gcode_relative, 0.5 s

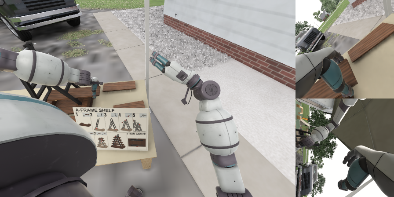R 589 256 1188, 48 88 -3, -65 38 66, 64, tips 21 16 153, 34 100 154, 9 100 154. L 436 733 840, -13 14 -98, -73 -68 0, 102, tips 22 1 154, 30 -121 154, 6 -121 154. Base. Head 34 50. Camera 161 42 1474, 53 35 -77, 55 -83 0

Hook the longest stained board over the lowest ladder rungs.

T1 G91 G1 X0.0 Y0.0 Z0.0 A0.0 B0.0 C0.0 S64.2
T2 G91 G1 X-3.2 Y3.4 Z1.3 A0.0 B0.0 C0.0 S87.1
